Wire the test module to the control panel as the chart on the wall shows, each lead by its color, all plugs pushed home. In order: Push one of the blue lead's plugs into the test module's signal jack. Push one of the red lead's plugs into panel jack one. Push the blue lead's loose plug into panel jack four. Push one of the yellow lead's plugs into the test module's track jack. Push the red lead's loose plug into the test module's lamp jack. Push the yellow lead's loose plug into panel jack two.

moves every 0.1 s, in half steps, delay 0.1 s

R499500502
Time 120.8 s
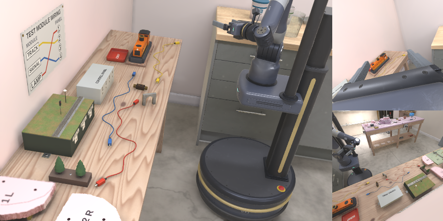C533 R574623628441507580581508558110e639567642

B501502500
B504508500
B508517501
B513526501
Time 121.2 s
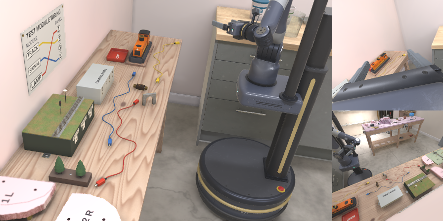C533 R572623626441507580581508559110e637567639

B517534502
R498500499 B520541502
B522546502
B525551502
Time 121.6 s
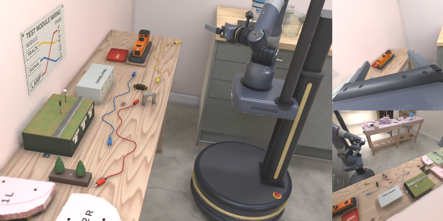C533 R563623612441507580580508559110e629567628

B527555503
B529559503
B530562503
B530561503
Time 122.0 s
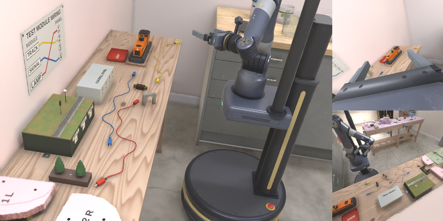C533 R545623585440507580580507560110e610567600

B530562503
B530561502
B527556502
B526554503
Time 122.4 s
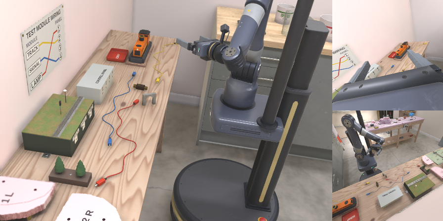C533 R531623563439507579580508560110e597567581

B523548503
B521542502
B518535501
B514529501
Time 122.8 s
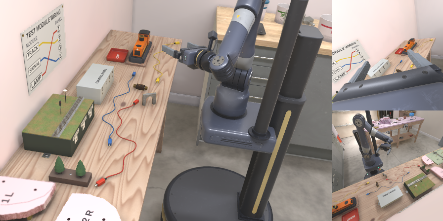C533 R517623542439507579579507561110e581567558

B511522501
B506513501
hold
hold
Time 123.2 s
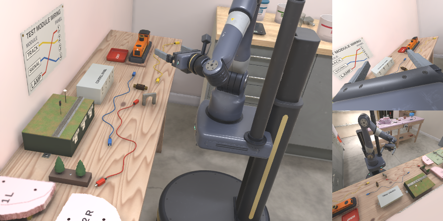C533 R513623536439507579579507561110e577567551

hold
hold
R500500500500500500460
R496502499494500498460
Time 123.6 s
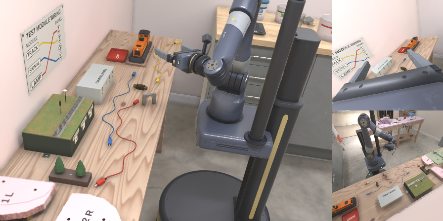C533 R514623536439507579579508561105e577567551

R493504496488502497460
R488506492483502495460
R484506489479502494460
R479510486473504492460
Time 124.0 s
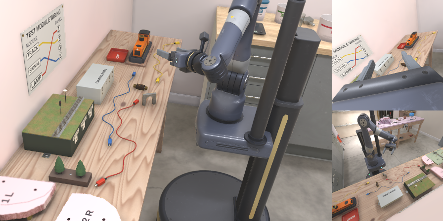C533 R511624534440519578580512559069e578566552

R476512481470504489464
R475512478466504488500
R475512478463504490500
R475512478465504490500
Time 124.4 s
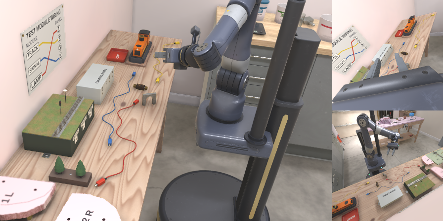C533 R505627529445542572583519552033e577566553

R475512476465504490500
R475512476463504490500
R477512477466504488500
R475510476465504490500
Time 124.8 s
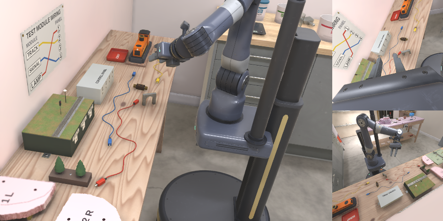C533 R500629524452564560587525543033e577566554

R476510475465504490500
R476510475465504490500
R476510475464504488500
R476508475464504488500
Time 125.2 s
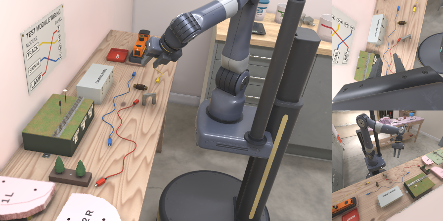C533 R494632517460581542590528533033e575566554

R476508475465504490500
R477508473465504490500
R477508473463504490500
R477506473465504490500
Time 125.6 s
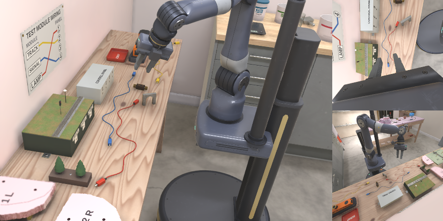C533 R490633512467592523593528524033e574567553

R477506473465504490500
R477506473463504490500
R477504473463506490500
R477504473465506490500
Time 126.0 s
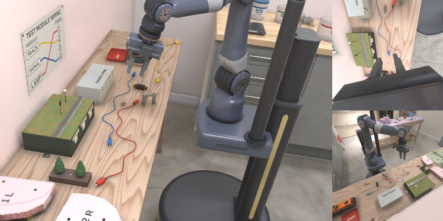C533 R484635506475597498596525513033e570567553

R477502473465504490500
R477502473465504490500
R477502473465504490500
R475502472463504490500
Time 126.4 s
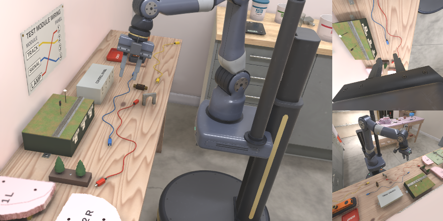C533 R478636498483594471598519503033e564568552

R477500473465504490500
R477500473466504488500
R477500473466504488500
R475500472465504490500
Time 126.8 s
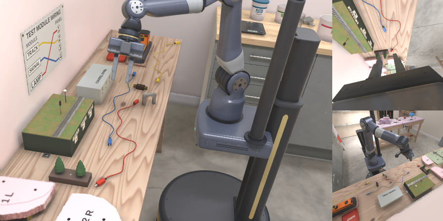C533 R472636492489585448599510496033e557570552

R476498475465504490500
R481496480469504491500
R482496482475504493500
R487498486483504495500
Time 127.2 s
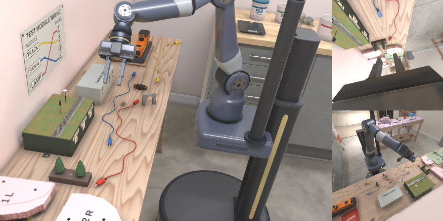C533 R468636487492573432600503492033e552571552

R492498492487502496500
hold
hold
R502498501
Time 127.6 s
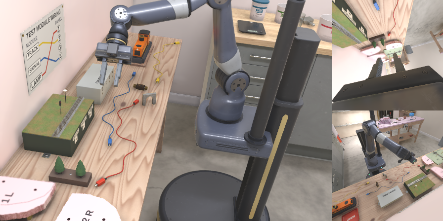C533 R466636485493567426600500491033e549573551

hold
hold
hold
R503498503
hold
R503498503
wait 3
R501504502e500506500
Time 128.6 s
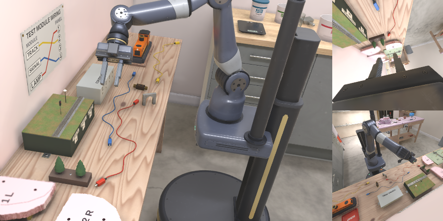C533 R466636486493567426600500491033e549572552

R501516502e500518500
R502528501e500530500
R502538501e500538500
R501546502e498540499
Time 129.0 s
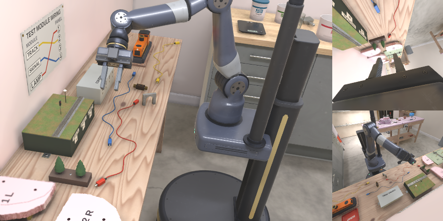C533 R466641486493567426600500491033e549576551

R501548502e498542499
R502544501e500542500
R502542501e500542500
R501540502e500540500
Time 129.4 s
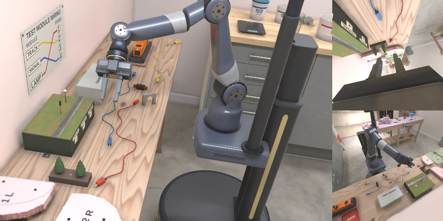C533 R466652486493567426600500490033e549587551

R501536502e502540501
R501536502e502540501
R502538501e502540501
R502540501e500540500
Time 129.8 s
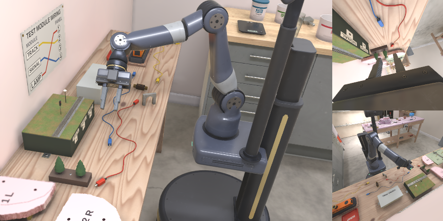C533 R466661486493567426600500490033e549596551

R502538501e500540500
R501538502e500540500
R501538502e502540501
R501538502e502540501
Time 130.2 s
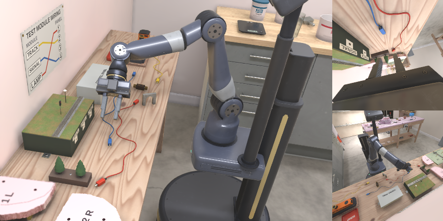C533 R466670486493567426600500490033e549605551

R501538502e502540501
R502534501e502540501
R502524501e504538501
R502514501e504524501
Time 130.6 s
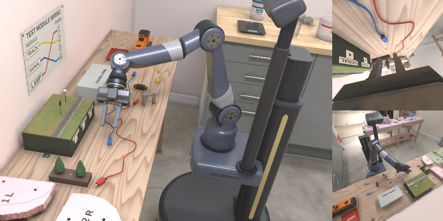C533 R467678486493567426600500491033e549614551

hold
hold
hold
hold
hold
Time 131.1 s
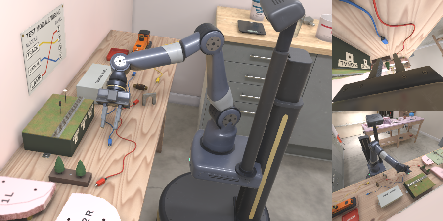C533 R467678486493567426600500490033e549615552

R501508502498500499494
R504518501498498499500
R504528499500496500500
R506536500
R506534502499498502500
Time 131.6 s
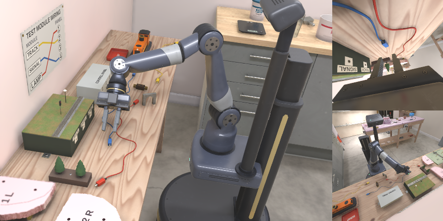C533 R467683485495567426600500492027e548615551

R504530501
R502520501500498500500
R502512501
hold
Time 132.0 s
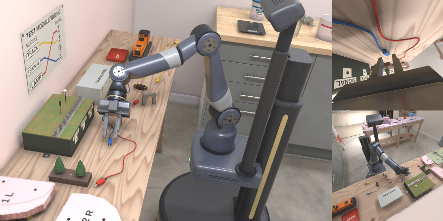C533 R467689485495567426600500494027e546616550

R501500502
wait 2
R502500501
R501504502
R501508502
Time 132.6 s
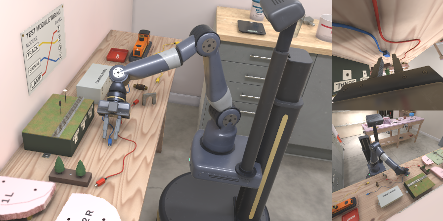C533 R468690485495567426600500494027e546616550

R501510502
R501510502
R501508502
R502506501
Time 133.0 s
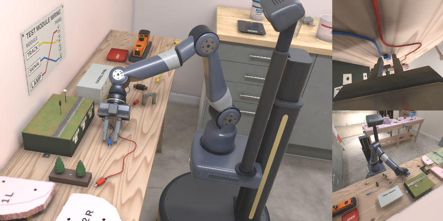C533 R468692486495567426600500494027e545617550

R502508501
R502498501
hold
hold
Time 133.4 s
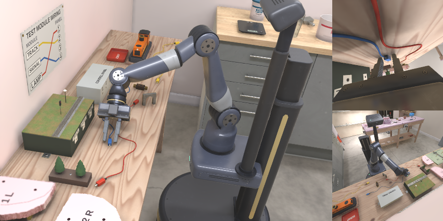C533 R468692486495567426600500493027e545617550

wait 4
R499496502500500500473
hold
hold
hold
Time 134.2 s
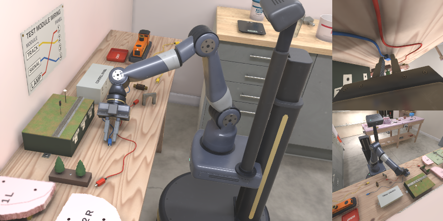C533 R467692486495567426600500494013e545617550

hold
hold
R502496501500502500500
R499486502500506500500
R498474501500510500500
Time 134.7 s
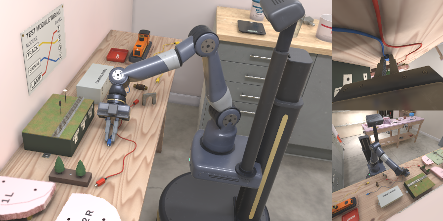C533 R467692486495567426600500493012e545617550

R495464503500516500500
R493458504499522502500
R491458504499530502500
R491464504500534500500
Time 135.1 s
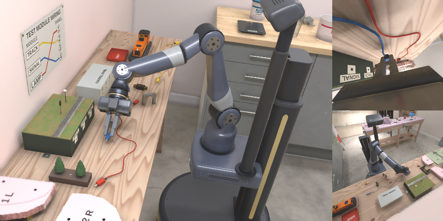C533 R466685486486567427598500481012e551614551

R492476506500536500500
R492484506500536500500
R492492506500536500500
R492494506500536500500
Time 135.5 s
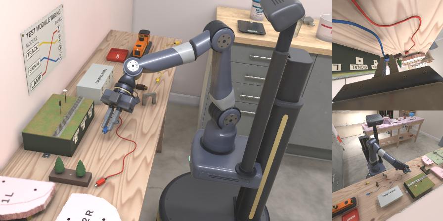C533 R464679487465567434588500453012e560611553

R494494507500538500500
R496496507500536500500
R495496509502536501500
R493496509502538501500
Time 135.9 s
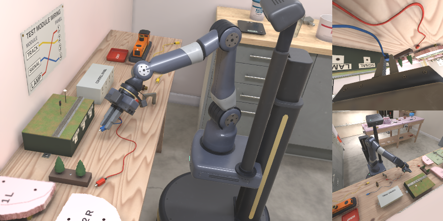C533 R462678488450567445574500433012e565610553

R493496509500538500500
R495496509498538499500
R495494509500536500500
R495494509500538500500
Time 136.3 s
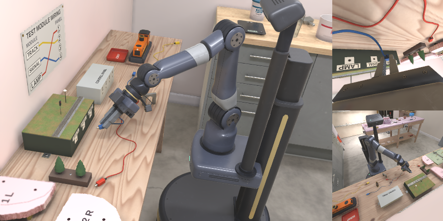C533 R461678489437567461553500415012e568610553

R495496511500538500500
R495496511500538500500
R495496511500538500500
R493498510499538502500
